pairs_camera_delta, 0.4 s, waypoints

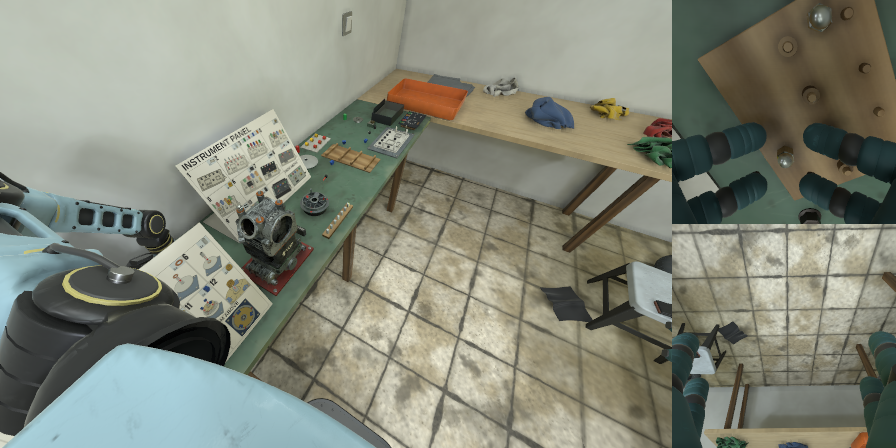R 482 172 284, 17 40 90, -85 -39 34, 112, tips 19 -66 131, 19 66 131, -19 66 131, -19 -66 131. L -450 145 745, 0 66 75, -58 -61 54, 20, tips 19 18 109, 19 -18 109, -19 -18 109, -19 18 109. Base. Head 31 49. Camera 1465, 0 -66 -75

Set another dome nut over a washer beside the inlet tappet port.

R: position x=+0 y=+0 z=+0 rotation rx=+0.0 ry=-0.1 rz=+0.1 thumb thumb_x=+0 thumb_y=+0 thumb_z=+0 index index_x=+0 index_y=+0 index_z=+0 middle middle_x=+0 middle_y=+0 middle_z=+0 ring ring_x=+0 ring_y=+0 ring_z=+0 | L: position x=+0 y=+17 z=+22 rotation rx=+0.0 ry=-1.7 rz=-1.9 index index_x=+0 index_y=+0 index_z=+0 middle middle_x=+0 middle_y=+0 middle_z=+0 ring ring_x=+0 ring_y=+0 ring_z=+0 | base forward=+0 left=+0 turn_left=+0.0
